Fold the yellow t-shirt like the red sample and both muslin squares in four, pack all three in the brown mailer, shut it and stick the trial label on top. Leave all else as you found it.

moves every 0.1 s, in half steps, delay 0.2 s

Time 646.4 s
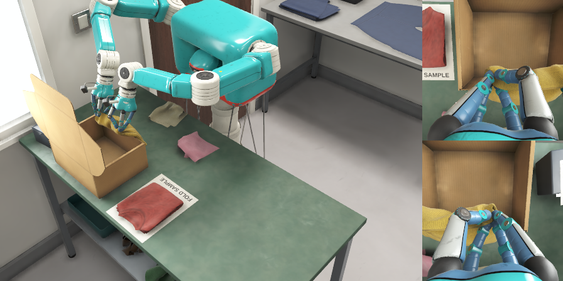C541 R386773610473592471494528596001t500488620i506500627m500502626r494500623e390699693 L409773587473592472404472502004t500513619i504500627m500496626r494500624e489720570

R474518474495500506500 L474518474492500506500
R472516474493500507500 L473518472492500506500
R473518472493500507500 L473518472493500507500
R473520472492500506500 L474518474493500507500
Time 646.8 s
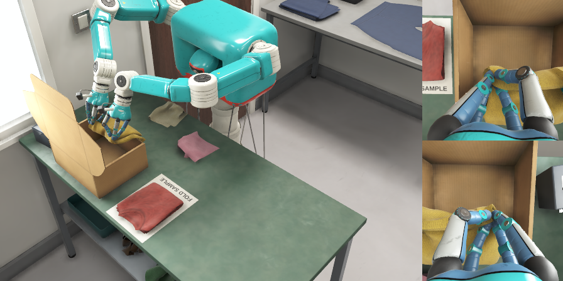C541 R380778604469589468493532595001t500488620i506500627m500502626r494500623e391703689 L403778580469589467405468503004t500513620i504500627m500496626r494500624e487723572

R475520471492500506500 L474518474493500507500
R474522474493500507500 L473522472493500507500
R477522475493500507500 L476524473495500506500
R476524476495500506500 L477524475495500506500
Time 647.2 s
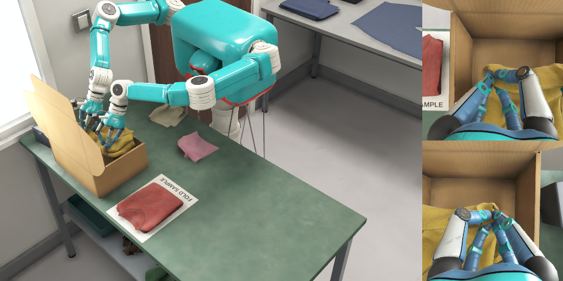C541 R374783597464586463491536593001t500488620i506500627m500502626r494500623e392709685 L397783574464586463407463505004t500513620i504500627m500496626r494500624e485727574

R477526477493500505500 L477526477493502507500
R478526479493500505500 L479528478492502506500
R481528479495500506500 L481528479493500505500
R483528480495500506500 L482526481496500505500
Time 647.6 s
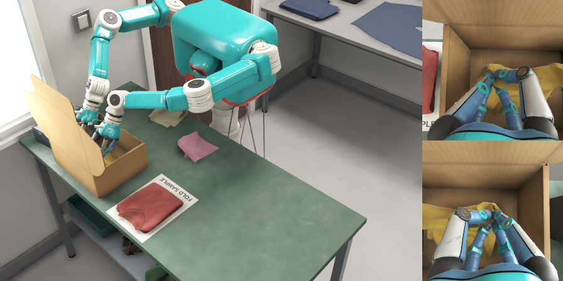C541 R368789591461583459490540591001t500488620i506500627m500502626r494500623e393716681 L392789568460582459409460507004t500513620i504500627m500496626r494500624e483731577

R483526483493500505500 L484526484496500505500
R485526486493500505500 L487528485495500506500
R489526488496500505500 L488526486
R489526488498500504500 L490526490497500502500
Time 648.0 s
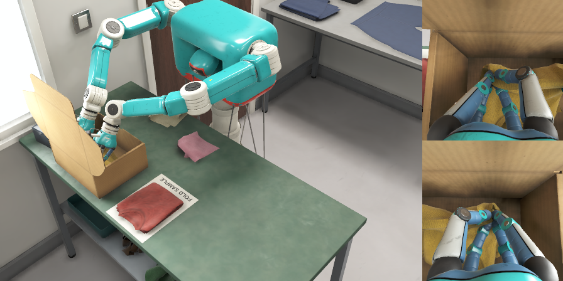C541 R364796587458579456488543589001t500488620i506500627m500502626r494500623e395723677 L387796564458579456410457508004t500513620i504500627m500496626r494500624e481737581

R490526490497500502500 L491526491495500503500
R491524491495500503500 L490524492
R494520492 L493520493497500502500
R498510497 L498510497
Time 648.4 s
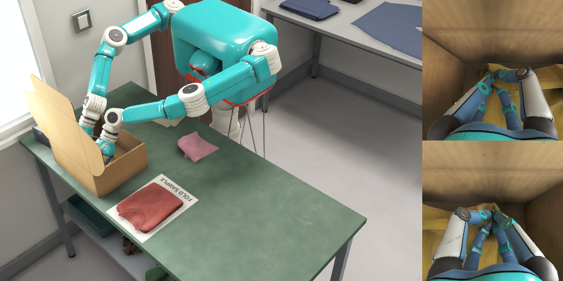C541 R361802584456577454487545588001t500488620i506500627m500502626r494500623e398730674 L385802561456577454411455510004t500513620i504500627m500496626r494500624e479741585

hold
R501496502
hold
R501498502 L501498502
R502502503 L504504502502500499500
